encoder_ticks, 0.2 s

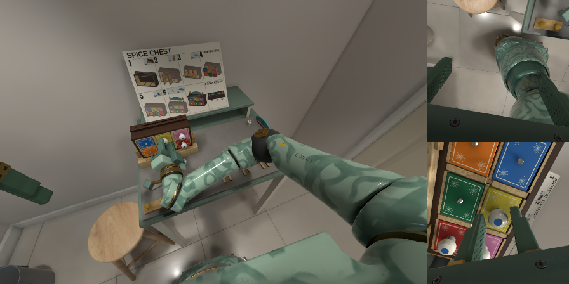R joints 74 2 -112 92 13 -116 -155, 541 57 945, 100 8 1, -5 55 83, 31. L joints 147 69 -109 137 161 -119 106, 307 275 1125, 0 0 -100, 0 -100 0, 110. Torso joints 313. Base. Head -16 48. Camera 152 -21 1346, 64 -18 -74, -27 -96 0
2891,2074,773,3100,2200,724,287,31,3716,2838,803,3601,3875,696,3258,110,313,0,0,2048,1869,2595

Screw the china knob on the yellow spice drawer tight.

2906,2070,759,3102,2222,717,232,27,3716,2838,803,3601,3875,696,3258,110,313,0,0,2048,1871,2596
